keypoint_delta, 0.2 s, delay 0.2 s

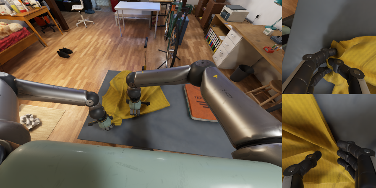R -36 655 313, 0 100 0, -7 0 -100, 34, tips 0 -26 144, 23 26 146, 0 25 147, -23 26 146. L -229 701 213, 1 100 0, -28 0 96, 0, tips 0 7 143, 23 8 143, 0 -11 148, -23 3 144. Base. Head 5 55. Camera 734, 0 82 57, 100 0 0

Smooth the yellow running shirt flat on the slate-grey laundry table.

R576490529493499504509499495t500499501i500499500m500499500r500499500 L500500500500500500500500500t500487493i500501500m500513495r500502499 B500500500
